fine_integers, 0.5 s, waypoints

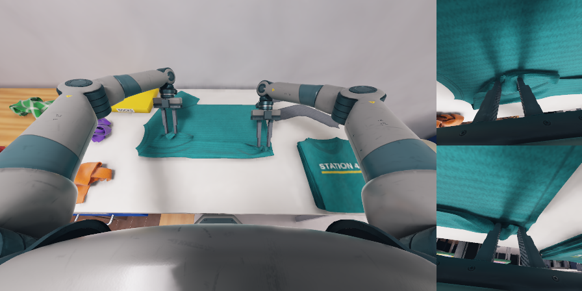R 520 -224 831, -74 0 -67, 0 -100 0, 36. L 600 246 834, -61 0 -79, 0 -100 0, 36. Base. Head 0 57. Camera 127 0 1436, 54 0 -84, 0 -100 0
51965,-22450,83075,28723,-35,-12694,3620,59972,24634,83390,-29701,-9,10140,3557,0,0,0,5,9997

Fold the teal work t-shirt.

56345,-22838,88763,30231,-16,-8474,3620,64279,24587,89273,-30980,161,5525,3557,-7,25,6,-7,9990
